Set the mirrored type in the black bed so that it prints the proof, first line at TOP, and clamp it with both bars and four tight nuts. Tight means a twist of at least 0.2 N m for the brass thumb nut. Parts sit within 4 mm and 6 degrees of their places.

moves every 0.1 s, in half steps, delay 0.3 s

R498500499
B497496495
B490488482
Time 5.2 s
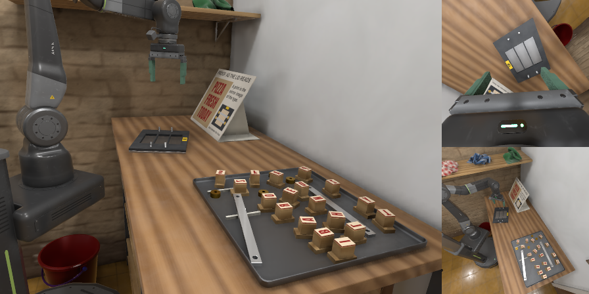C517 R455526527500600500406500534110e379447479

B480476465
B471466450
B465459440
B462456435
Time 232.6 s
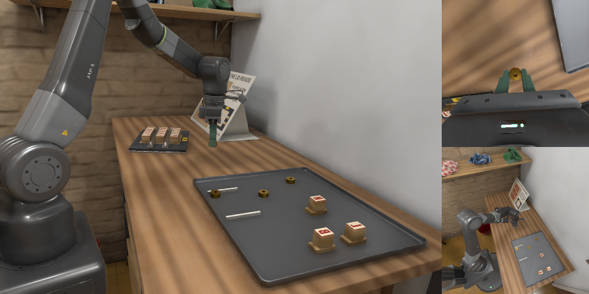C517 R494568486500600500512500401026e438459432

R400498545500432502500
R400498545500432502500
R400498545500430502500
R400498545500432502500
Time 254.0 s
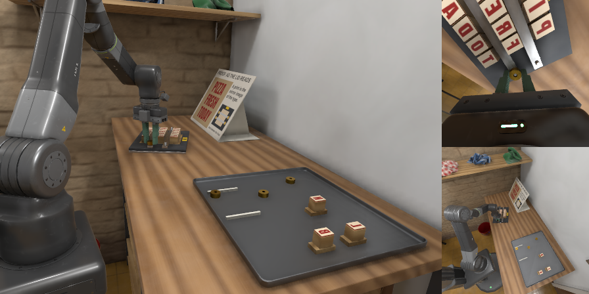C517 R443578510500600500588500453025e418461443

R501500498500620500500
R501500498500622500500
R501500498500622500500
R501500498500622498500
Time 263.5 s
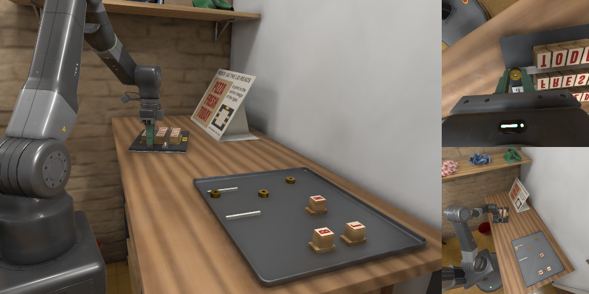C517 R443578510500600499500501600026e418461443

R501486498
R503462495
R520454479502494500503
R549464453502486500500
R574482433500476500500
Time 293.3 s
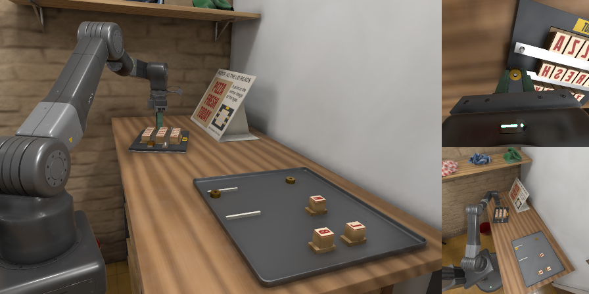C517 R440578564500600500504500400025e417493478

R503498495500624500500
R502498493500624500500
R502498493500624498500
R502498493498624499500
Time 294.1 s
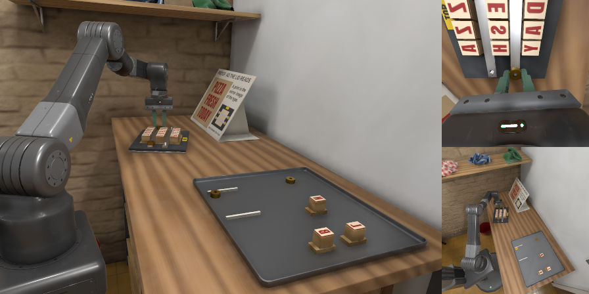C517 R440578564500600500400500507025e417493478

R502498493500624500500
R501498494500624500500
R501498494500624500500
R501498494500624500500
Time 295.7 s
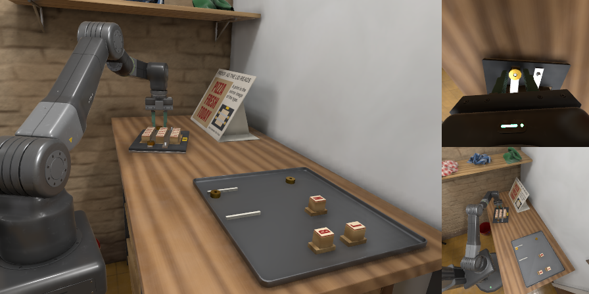C517 R440579564500600500592500538033e417493478

R499498496500378500500
R500498498500378500500
R500498498500378500500
R500498498500378500500
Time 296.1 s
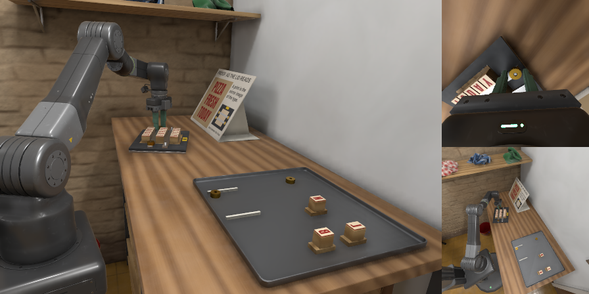C517 R440578564500600500528500596033e417493478

R499496496500378500500
R499496496500378500500
R500498498500380500500
R500498498500380500500
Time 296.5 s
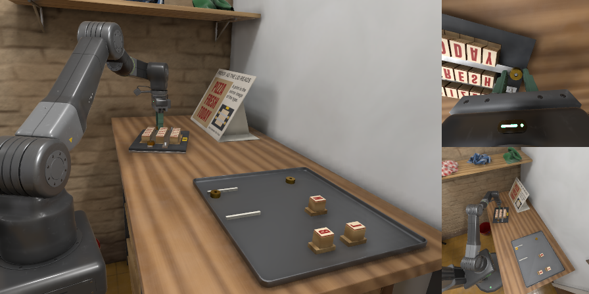C517 R440578564500600500434500575033e417493478

R500498498500378500500
R499498496500378500500
R499498496500378498500
R500498498500378498500
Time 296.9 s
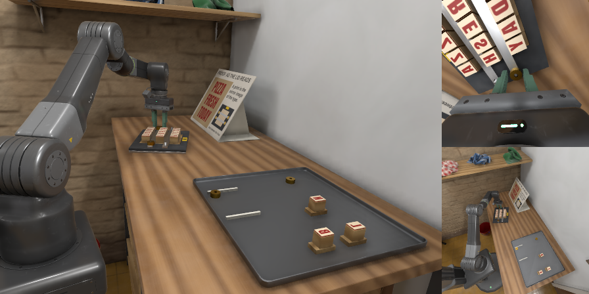C517 R440578564500600500400500506033e417493478

R500496498500378500500
R500498498500380500500
R499498496500380500500
R499498496500378500500
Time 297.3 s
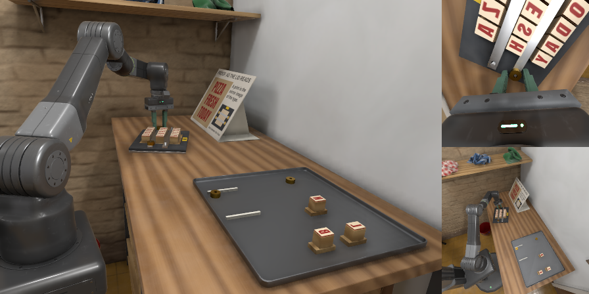C517 R440578564500600500442500418033e417493478

R500496498500378500500
R500496498500378500500
R500498498500378500500
R499498496500378500500
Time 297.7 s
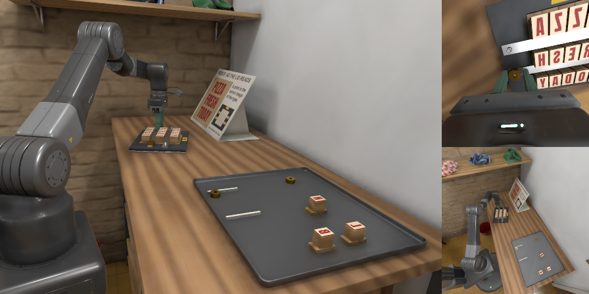C517 R440578564500600500517500401033e417493478

R500498498500388500467
R500498498500428500500
R500498498500472500500
hold
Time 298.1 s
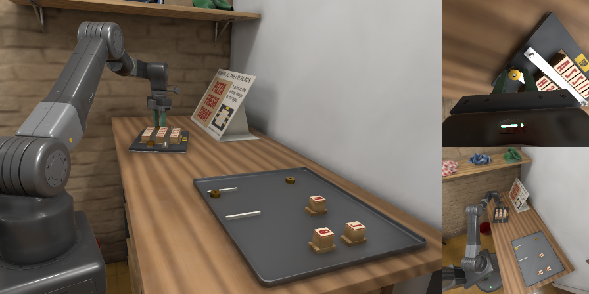C517 R440578564500600500591499460033e417493478

hold
hold
hold
hold
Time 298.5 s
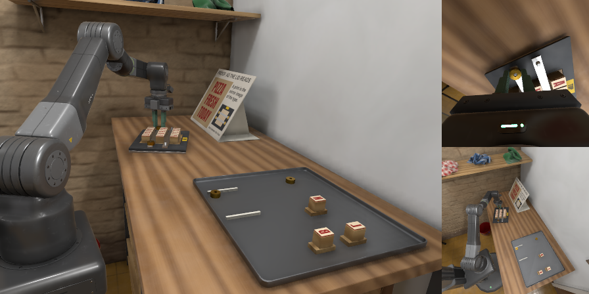C517 R440578564500600500596500471025e417493478

R501496496500550500500
R501496496500600500500
R503496495502622500500
R499498496500500500500
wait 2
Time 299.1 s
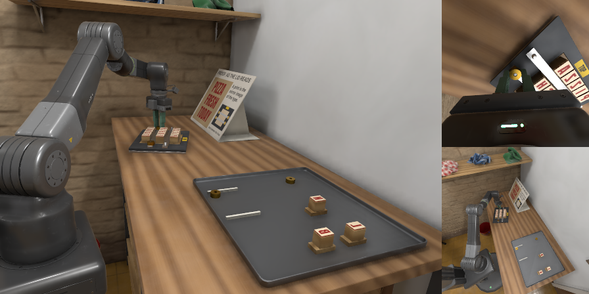C517 R440578564500600500565500424025e417493478

hold
hold
R499498496500508500500
R501496498500550500500
R501496498500596498500
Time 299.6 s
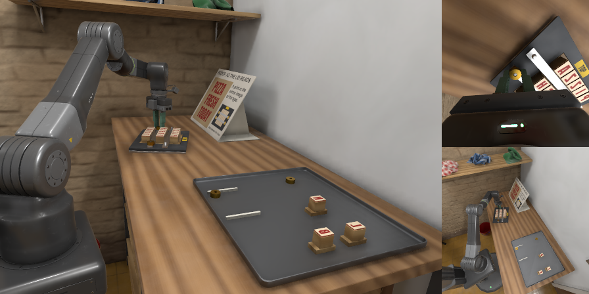C517 R440578564500600500581500441025e417493478

R501496498500616498500
R501496498500620498500
R501496498500622498500
R501496498500622498500
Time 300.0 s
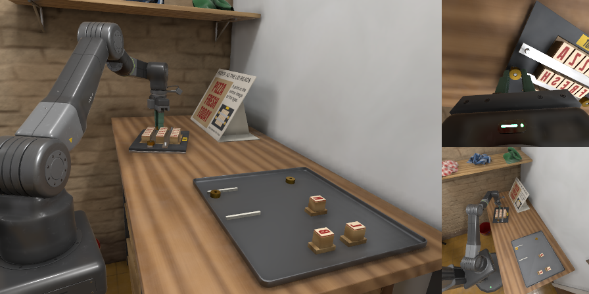C517 R440578564500600500536500407025e417493478

R501496496500622500500
R501496496500622500500
R499496496500622498500
R499496496500622498500
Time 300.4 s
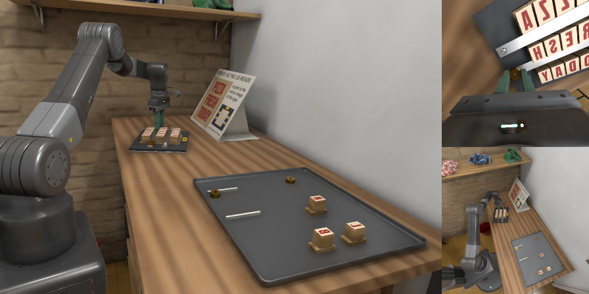C517 R440578564500600500450500413025e417493478

R500496498500624500500
R500496498502624500500
R500496498502622500500
R500496498500622500500
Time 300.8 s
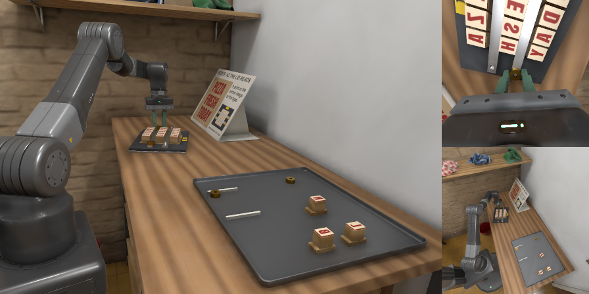C517 R440578564500600499401500484026e417493478

R500498498500622500500
R500498498500622500500
R499498496500622500500
R499498496500614500500
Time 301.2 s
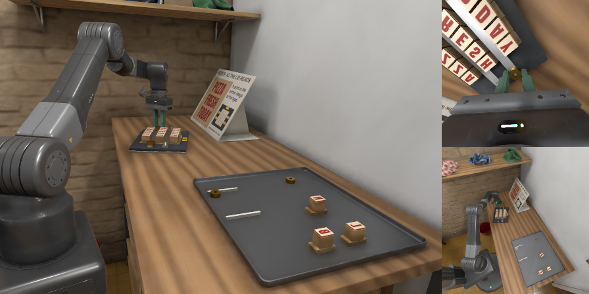C517 R440578564500600500426500567027e417493478

R499498496500574498500
hold
hold
hold
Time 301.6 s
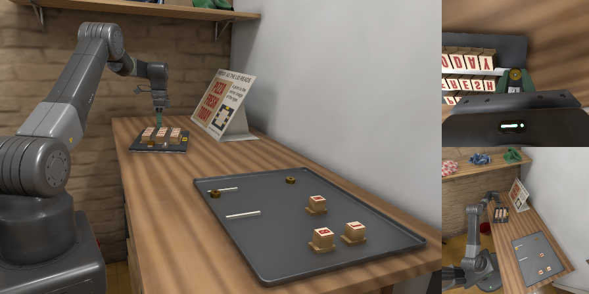C517 R440578564500600499491501600026e417493478

R500498498500502500510
hold
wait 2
R501484496
R502460493
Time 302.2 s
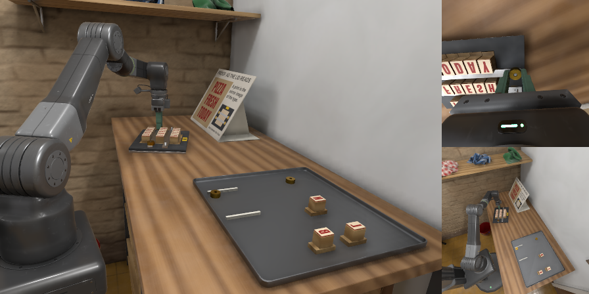C517 R440578564500600499492501600035e417494478

R519450477502496500503
R550462451502490500500
R573480429500478500500
R580492421498464500500
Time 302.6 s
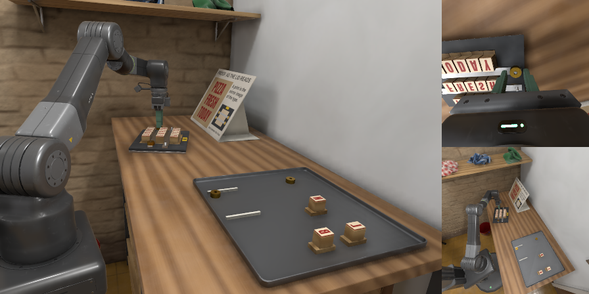C517 R441572563501600500492500600038e418490476

R580496421500456500500
R582496421500452500500
R581496419500452500500
R581498419500450500500
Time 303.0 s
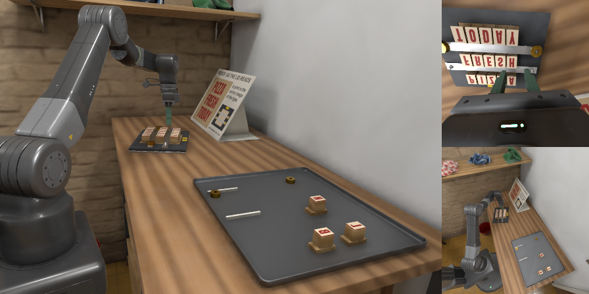C517 R456570549500600500473500596038e425480466

R582498421500450500500
R582498421498450500500
R580496421498450499500
R580498421500450498500
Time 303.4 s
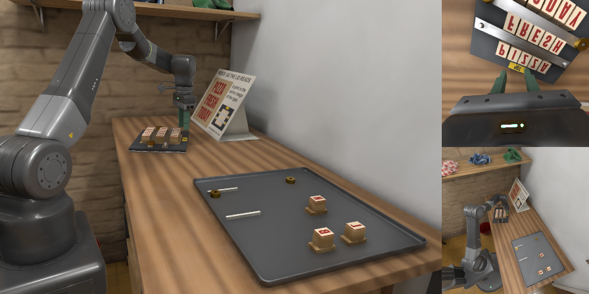C517 R476570531500600500437500577038e434473457

R580496421500450500500
R581498419500450500500
R581498419500450500500
R582498421500450498500
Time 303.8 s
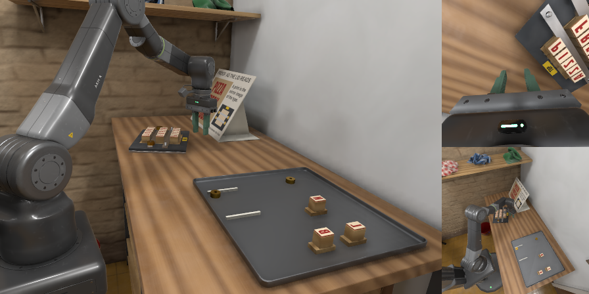C517 R491570516500600500415500553038e441470449

R582498421500450498500
R580498421500452498500
R580498421500452500500
R582498421498450500500
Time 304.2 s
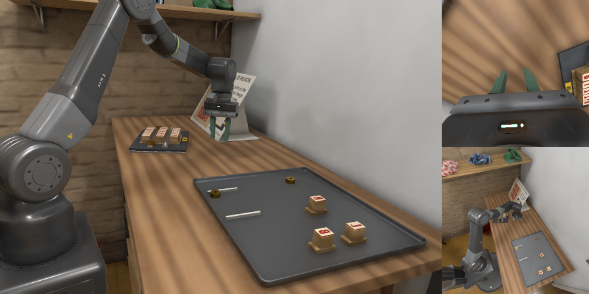C517 R509569500500600500402500518038e450469442

R582498421498450499500
R580498421500450498500
R580496421500450500500
R582498421500450500500
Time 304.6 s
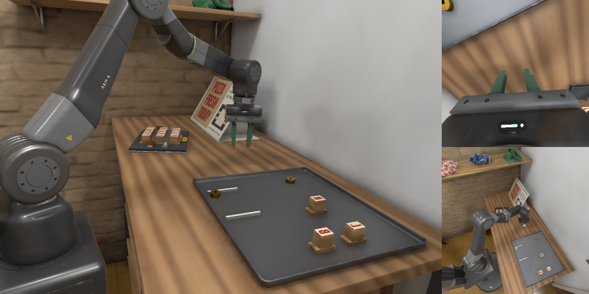C517 R529569481500600500403500478038e459470436

R580500423500456498500
R574498425500466498500
R563498436500478500500
R548498452500490500500
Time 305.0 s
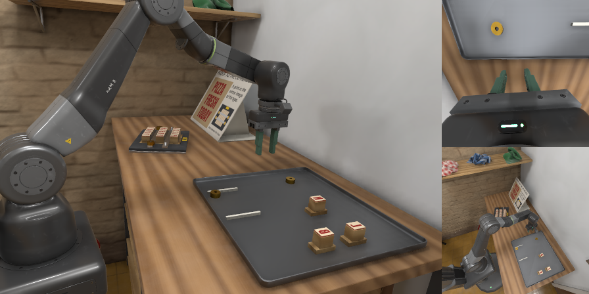C517 R544569466500600500415500448038e469473430

R528498473500496498500
R510498489
R501498498
hold
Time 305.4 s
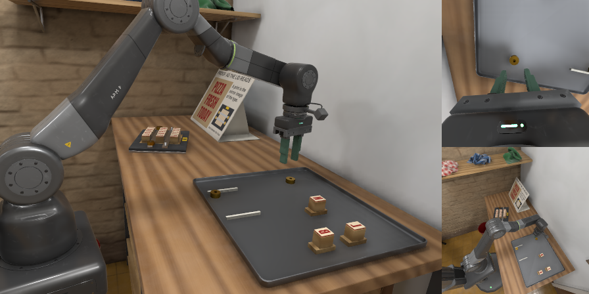C517 R557569454500600500423500436038e475476426

R498498499
R496512499
R496536501
R496554501500500502500
R498554500
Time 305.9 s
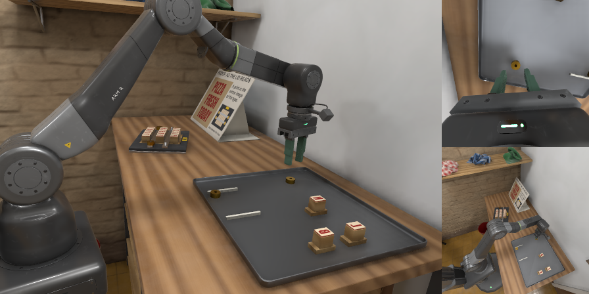C517 R558569454501600500423500436038e476476426

R498544499500500500500
R498532499
R498520499
R498508500
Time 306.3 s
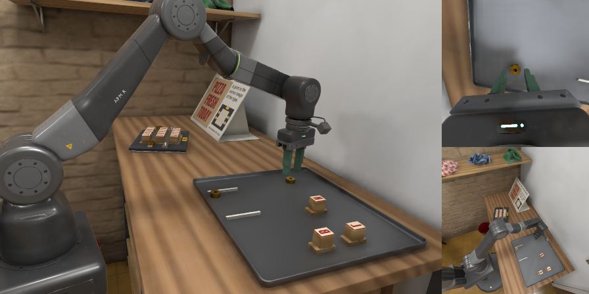C517 R557581454500600500423500436038e479480428

hold
R498498500500500500462
hold
hold
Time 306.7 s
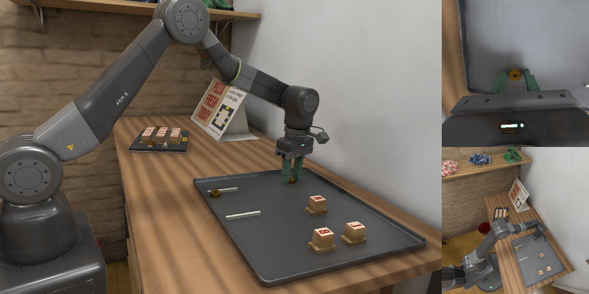C517 R557584454500600500423500436038e480481428

hold
hold
hold
hold
hold
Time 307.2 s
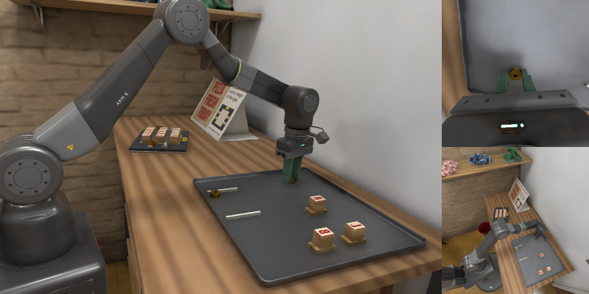C517 R557584454500600500423499436026e480481429

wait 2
R498498500
hold
R496498501
hold
R498498500
R500494500
R498472500
R494446501500498500500
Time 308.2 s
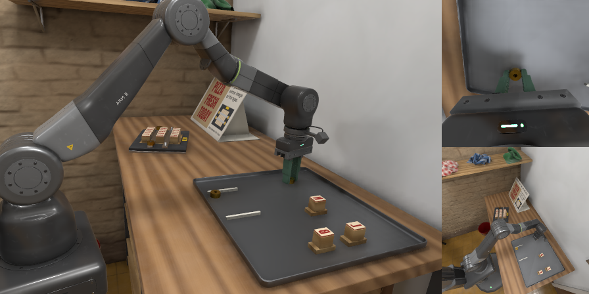C517 R557584454500600500423500436026e480481429

R476428510500486500500
R454428523500474500500
R429452540500458500500
R409480550500446500500
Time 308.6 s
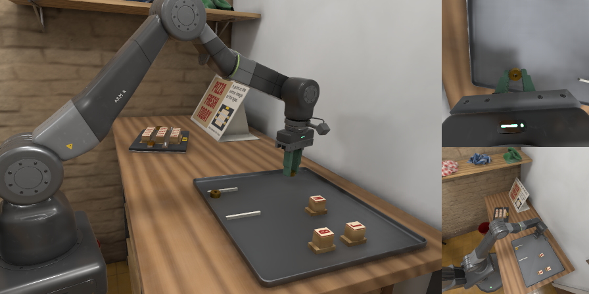C517 R554573456500600500427500431026e476477427

R400496557500442500500
R398498555500440500500
R400498555500440502500
R400498555500440502500
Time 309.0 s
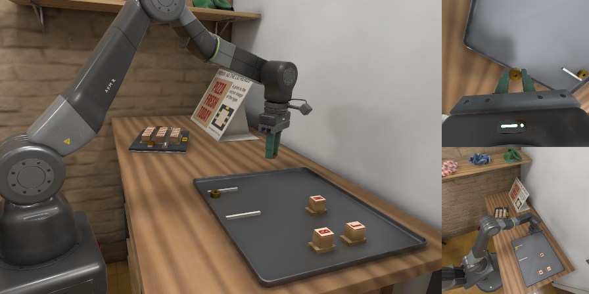C517 R535568467500600500459500409026e463469429

R400498555500440500500
R398498555500442500500
R400498555500442502500
R400500555500440502500
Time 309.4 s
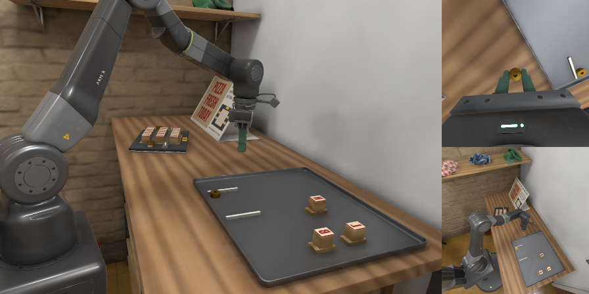C517 R517568477500600499497499400026e450463432

R400498555500440502500
R400498555502440501500
R402498554502442501500
R400498555500442500500
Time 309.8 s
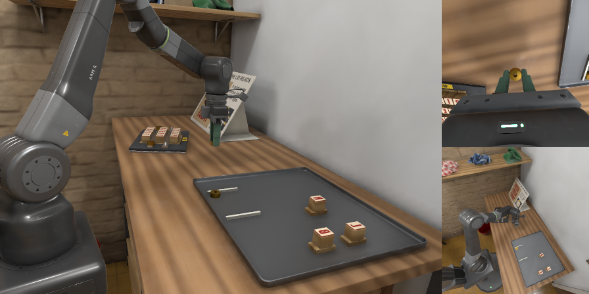C517 R492568491500600499546499411026e440460434

R400498555500440500500
R400500553500442502500
R405502549500454502500
R415510547500468502500
